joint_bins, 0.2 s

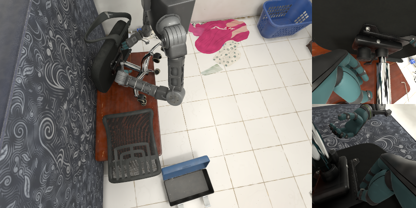R joints -24 43 -58 122 -95 -52 63, 282 -102 687, 82 -19 -54, 50 70 51, 0, tips 15 38 124, 17 58 125, 6 45 63, -10 43 57. L joints 2 41 -35 115 64 -73 33, 287 93 667, -69 -38 -62, -73 42 55, 22, tips 15 -29 124, 21 -66 126, 4 -66 125, -12 -66 122. Torso joints 244. Base. Camera 322 795 1839, -12 -32 -94, -95 32 1

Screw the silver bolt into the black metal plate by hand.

140 127 116 102 80 103 198 0 128 128 128 128 128 128 128 128 128 128 128 128 128 128 128 128 128 128 128 59 128 128 128 128 128 128 128 128 128 128 128 128 128 128 128 128
